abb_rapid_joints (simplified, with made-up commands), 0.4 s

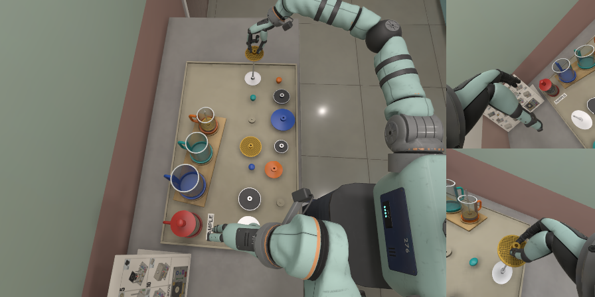R joints 5 90 4 68 138 -72 12, 443 -602 1067, 7 42 -91, 98 -18 0, 4, tips 13 28 104, 13 51 105, 6 38 53. L joints 136 51 -88 93 130 -99 102, 467 34 1310, 0 0 -100, -100 0 0, 81, tips 13 10 103, 18 -89 104, 3 -90 105. Torso joints 284. Base. Camera 462 37 1854, 8 -31 -95, -100 -7 -7
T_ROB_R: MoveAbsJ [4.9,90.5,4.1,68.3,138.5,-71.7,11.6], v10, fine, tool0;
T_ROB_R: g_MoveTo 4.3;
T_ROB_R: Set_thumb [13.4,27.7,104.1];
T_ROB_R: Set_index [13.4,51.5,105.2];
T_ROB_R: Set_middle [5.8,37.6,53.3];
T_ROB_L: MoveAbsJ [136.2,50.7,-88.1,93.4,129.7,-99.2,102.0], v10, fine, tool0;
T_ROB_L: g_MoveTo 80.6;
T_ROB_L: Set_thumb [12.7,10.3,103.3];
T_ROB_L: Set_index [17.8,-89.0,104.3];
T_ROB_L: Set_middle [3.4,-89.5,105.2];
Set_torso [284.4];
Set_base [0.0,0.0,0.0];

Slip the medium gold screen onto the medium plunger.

T_ROB_R: MoveAbsJ [3.8,89.7,4.7,69.0,137.4,-70.3,10.7], v20, fine, tool0;
T_ROB_R: g_MoveTo 0.0;
T_ROB_R: Set_thumb [14.0,32.1,103.0];
T_ROB_R: Set_index [14.0,47.8,104.0];
T_ROB_R: Set_middle [5.8,37.6,54.4];
Set_base [0.1,0.1,0.0];
